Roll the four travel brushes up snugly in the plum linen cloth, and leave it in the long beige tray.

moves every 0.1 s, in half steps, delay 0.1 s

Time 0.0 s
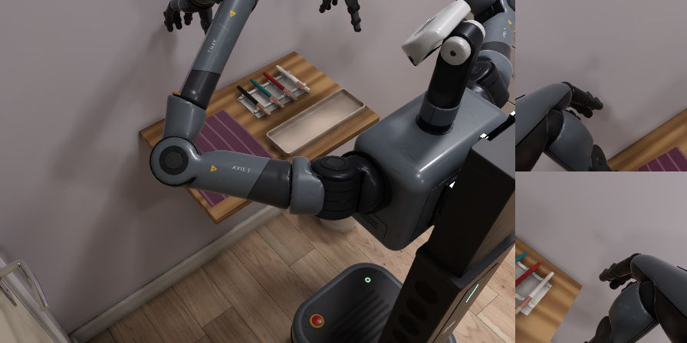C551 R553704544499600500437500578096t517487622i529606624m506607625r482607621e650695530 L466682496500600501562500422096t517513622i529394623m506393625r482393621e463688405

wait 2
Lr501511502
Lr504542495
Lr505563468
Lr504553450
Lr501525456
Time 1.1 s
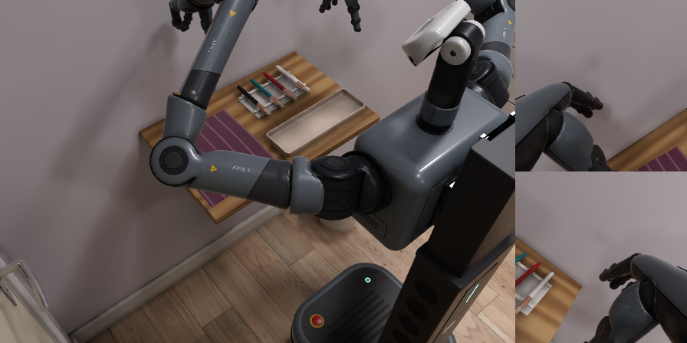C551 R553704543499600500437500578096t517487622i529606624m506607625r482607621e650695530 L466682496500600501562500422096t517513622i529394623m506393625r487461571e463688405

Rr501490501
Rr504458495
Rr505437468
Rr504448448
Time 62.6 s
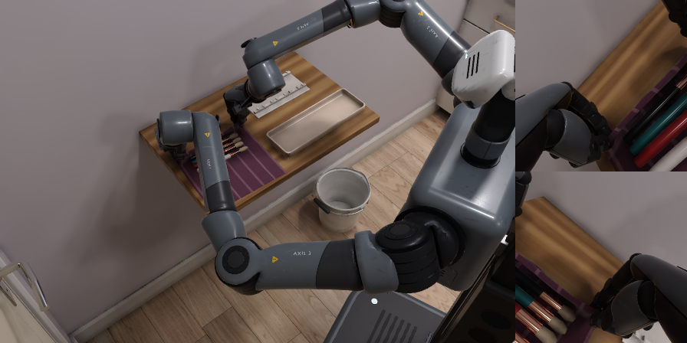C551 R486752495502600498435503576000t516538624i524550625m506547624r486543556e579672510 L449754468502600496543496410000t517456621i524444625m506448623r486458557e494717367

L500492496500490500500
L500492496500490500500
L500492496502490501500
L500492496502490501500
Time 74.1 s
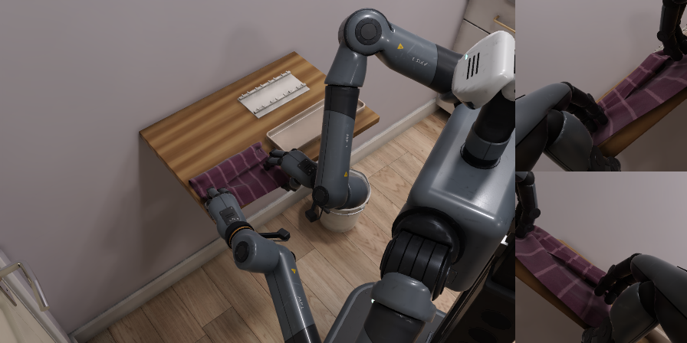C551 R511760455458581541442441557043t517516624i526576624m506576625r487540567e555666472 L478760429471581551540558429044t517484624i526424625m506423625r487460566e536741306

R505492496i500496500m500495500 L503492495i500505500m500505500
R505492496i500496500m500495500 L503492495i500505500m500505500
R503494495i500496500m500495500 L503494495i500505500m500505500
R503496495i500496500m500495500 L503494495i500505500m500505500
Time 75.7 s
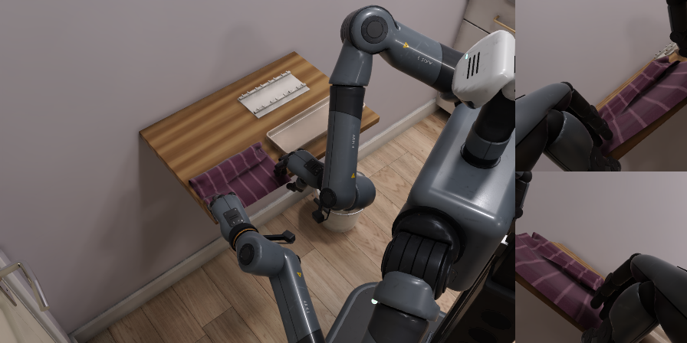C551 R515757451458581541442441557023t517514624i524556625m506551624r487540567e555661468 L480756425471581551540558429021t517485624i524448625m506447625r487460566e538736301

R500494500t500513499i500498499m500497499r500500499 L500494500t500494501i500499501m500501501r500500501
Rt500508500i500498500m500500501r500500501 Lt500496501i500500501m500502502
Rt500509500m500501501r500500501 Lt500494500i500503499m500504500
Rt500507500r500500501 Lt500492500
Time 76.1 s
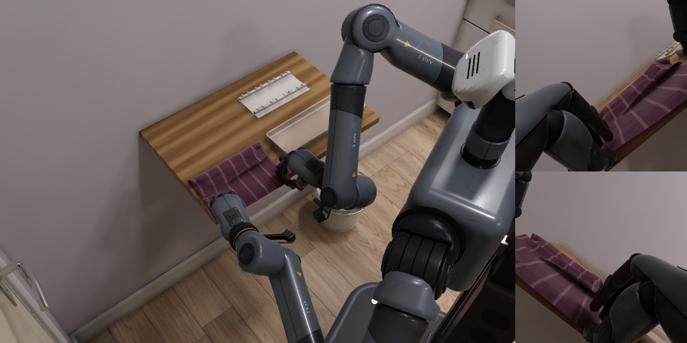C551 R515756451458581541442441557011t517524624i524553625m506550624r487540567e556660468 L480755425471581551540558429006t517472624i524450625m506450625r487460567e538736301

Rt500507500m500501500 Lt500493500
Rt500507500 Lt500494500
Rt500507500 Lt500493500
R500498500t500506500 Lt500493499
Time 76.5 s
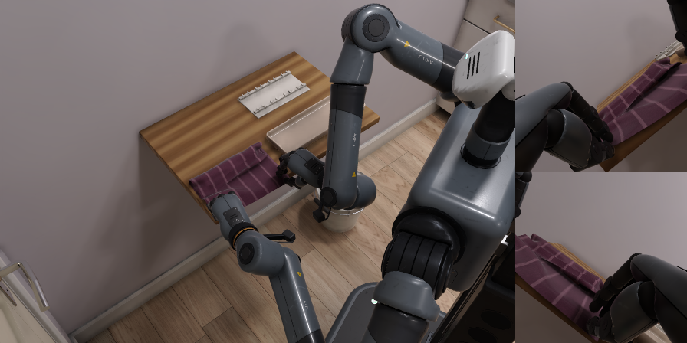C551 R515756451458581541442441557004t517531624i524552625m506551625r487540567e556660468 L480755425471581551540558429000t517465624i524452624m506453624r487460567e538736301

R500496500t500506500 Lt500493499
R500496500t500506500 Lt500492499
R500496500t500506500 Li500499500
R500496500t500505498i500497499m500498499r500500499 Lt500492499
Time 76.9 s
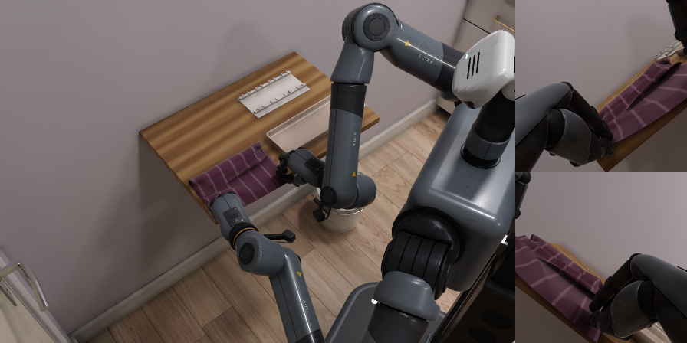C551 R515755451458581541442441557000t517538624i524552625m506551625r487540567e556660468 L480755425471581551540558429000t516461625i524450625m506452625r487460567e538736301

R500496500t501514495i499492497m500493497r500500497 Lt501490497i500504499m500504498r500500499
Rt502518493i499490496m500491496 Lt502481492i499511496m500509495r500500497
Rt501511496i499494497m500496497r500500497 Lt504472487i499516493m500513492
Rt501502499i500498499m500501500r500500497 Li499516493m500513492r500500497
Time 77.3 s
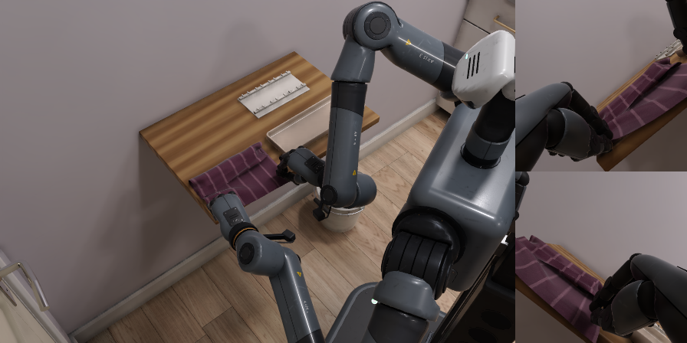C551 R515754451458581541442441557000t516542623i524551625m506549624r487540565e556659468 L480755425471581551540558429000t517458624i524449625m506452625r487460566e538736301

Rt500501499i500499499r500500497 Lr500500497
Rr500500497 Lr500500497
Rr500501498 Lr500500497
Ri500498500 Lr500500497
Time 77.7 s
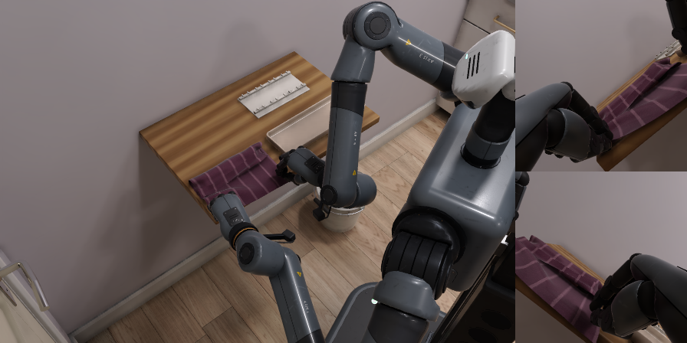C551 R515754451458581541442441557000t516541623i524552624m506550624r487540561e556659468 L480755425471581551540558429000t516457624i524449625m506454624r487460562e538736301

R504500498t500497500i500503501m500505501r500501501 L504500498
R505500496t500485501i501516502m500513501r500500504 L506502494r500499497
R507500493t500475502i502526501m500525502r500499505 L508504491
R506502490t500477501i502520500m500525500r500499505 L509506489
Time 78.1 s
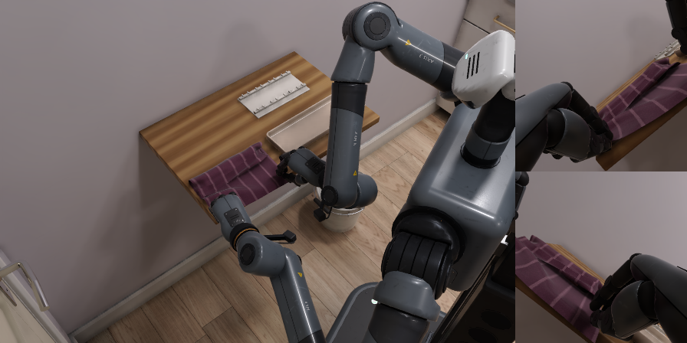C551 R515755451458581541442441557002t516537623i524556625m506555625r487541562e556659468 L481755424471581550540558429000t516457624i524449625m506454624r487460559e539736301

R506504490i501514498 L510510487r500499499
R506504494m500508499 L509512489
R504504498 L504508493r500499499
hold
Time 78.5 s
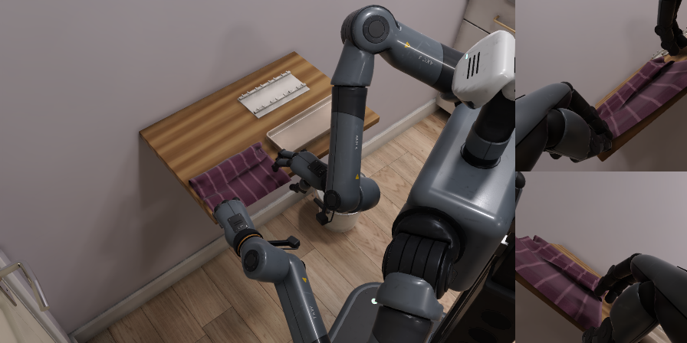C551 R517755449458581541442441557047t516515624i526578625m506579625r487540567e556660466 L483757422471581551540558429000t516457624i524449625m506454624r487458557e542736299

R500500500 Lr500499500
Lt500501500i500501500m500497501
Li500499500m500495501r500501504
Lt504473487i499516493m500512493r500501503
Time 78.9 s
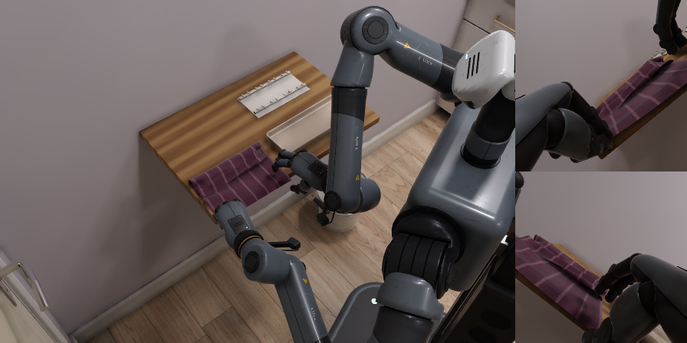C551 R517755449458581541442441557049t516514624i527580624m506580625r487540567e555661466 L483757422471581551540558429000t517459624i524448625m506451625r486457557e542736299

Lt504472487r500500501
Lr500499498
hold
hold
Lr500500499
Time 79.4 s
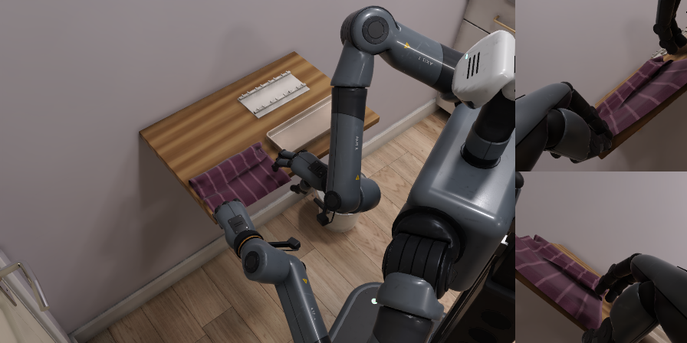C551 R517755449458581541442441557049t516514624i527580624m506580625r487540567e555660466 L483757422471581551540558429000t516457623i524449625m506454624r486457557e542736299

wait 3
Lt500501501i500500499m500495501r500501503
Lt500502500i500499500m500494501r500502506
Lt500502500i500498500m500494501r500501505
L500498500t500509500i501492501m500488501r500501505
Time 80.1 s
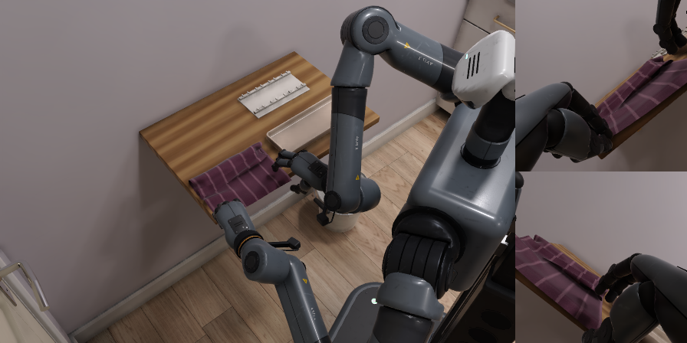C551 R517755449458581541442441557049t516514624i527580624m506580625r487540567e555660466 L483757422471581551540558429000t517459624i524447625m506449625r487459562e542736299

L500496500t500521501i502482501m500479501r500501504
L502492501t500526500i502477501m500476500r500501504
L499492502i501485499m500482499
L496496507502498501500t500511499i501489498m500489499
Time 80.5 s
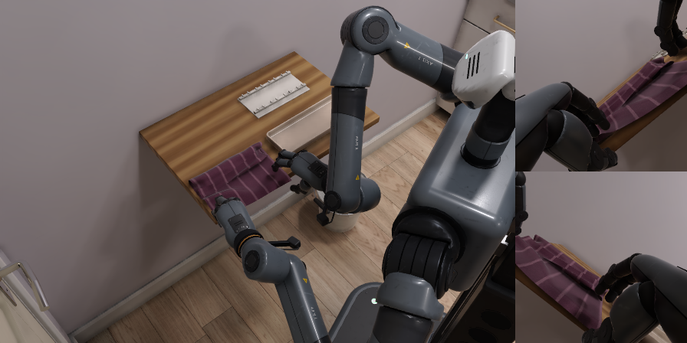C551 R517755449458581541442441557049t516514624i527580624m506580625r487540567e555660466 L483756422471581551540558429040t516482624i526426626m506425625r487460566e542735299

L492500509
L492502509
L492504509i500498500
L493508512
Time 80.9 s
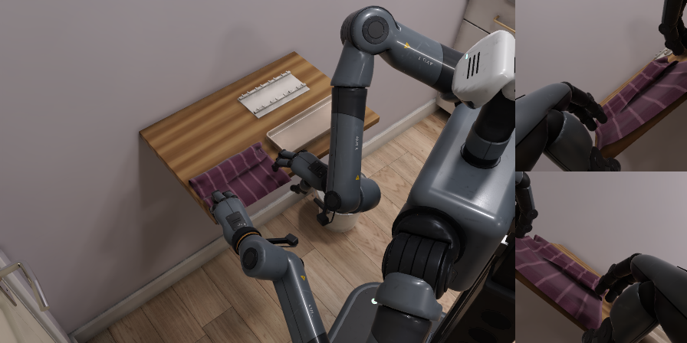C551 R517755449458581541442441557049t516514624i527580624m506580625r487540567e555660466 L481756423471581551540559430049t516486624i527421624m506420625r487460566e541737300

L491510511
L489514507
L490518505
L493518503
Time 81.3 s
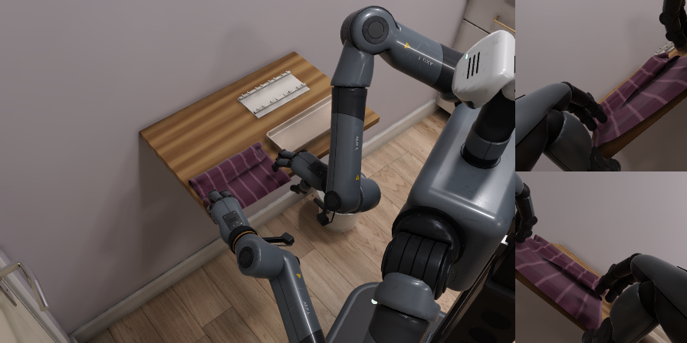C551 R517755449458581541442441557049t516514624i527580624m506580625r487540567e555660466 L479759425471581551540559430050t516487624i527420625m506420625r487460566e540739303

L497514501
L500510500
R500502500 L501508498
R496510502 L503506495
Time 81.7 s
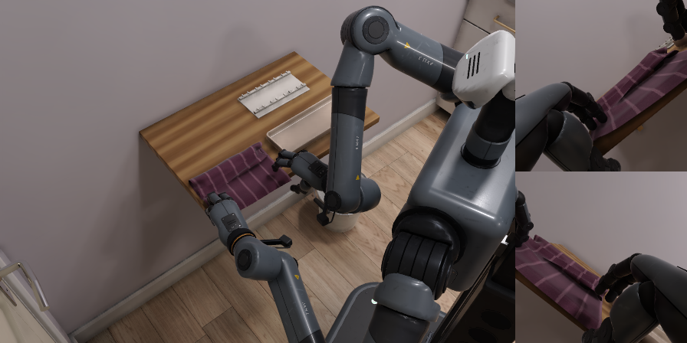C551 R517756449458581541442441557049t516514624i527580624m506580625r487540567e555661466 L479761426470581551540559430051t516487624i527419625m506418624r487460566e540741304

R494516506 L503506495m500502500
R492518505 L504504493
R492518505 L504502493i500502500m500504500
R493516507 L503498495
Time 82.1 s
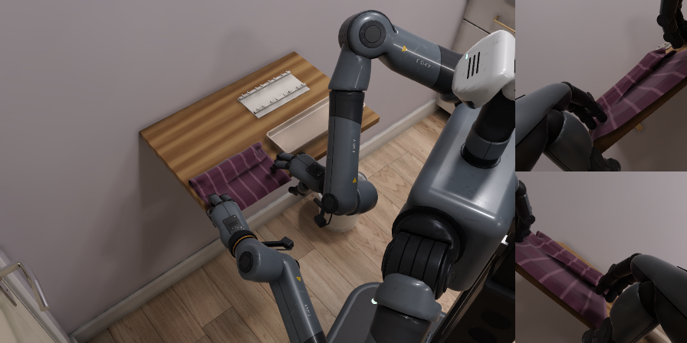C551 R515759449458581541442441557049t516514624i527580624m506580625r487540567e554663466 L479761425470581551540559430052t516487624i527419625m506417625r487460566e541741303

R492512509 L502494501i500502500m500504500
R489506510 L502494513m500504500
R490502513 L500494523m500502500
R491500515 L495496523m500499500
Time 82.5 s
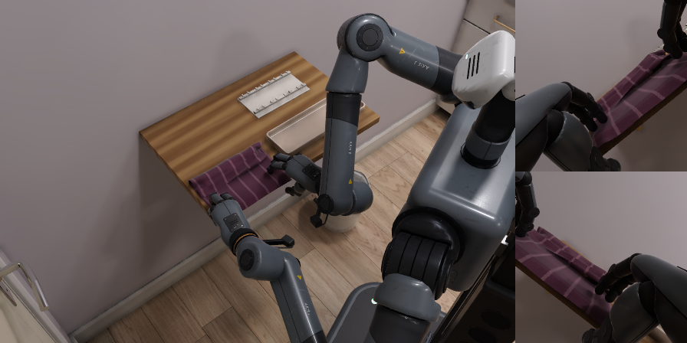C551 R513761451458581541442441557049t516514624i527580624m506580625r487540567e554664466 L480761426471581551540559430049t516487624i527420625m506422625r487460566e541741303

R492500514 L491498518
R491500511 L491498511
R492500509 L494500506m500499500
hold
